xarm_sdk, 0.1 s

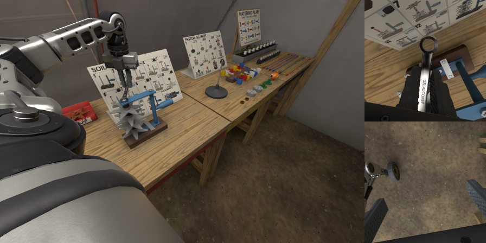R 158 -551 1092, 0 0 -100, 0 -100 0, 110. L 334 584 1020, -4 3 -100, 69 -72 -4, 14. Base. Head 42 43. Camera 98 58 1299, 54 49 -68, 68 -74 0
right.set_servo_cartesian([157.6, -551.3, 1092.3, 179.9, -0.2, 0.0])
right.set_gripper_position(850)
left.set_servo_cartesian([334.0, 583.8, 1020.5, -177.5, 0.5, 43.8])
left.set_gripper_position(111)
base.move(0.0, 0.0, 0.0)
head.move(42.5, 42.8)

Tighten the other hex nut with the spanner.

right.set_servo_cartesian([159.9, -553.2, 1090.5, 180.0, 0.0, 0.0])
left.set_servo_cartesian([344.5, 575.1, 1021.5, -180.0, 0.0, 43.8])
left.set_gripper_position(0)
base.move(0.0, -0.1, 0.0)
head.move(42.4, 42.8)
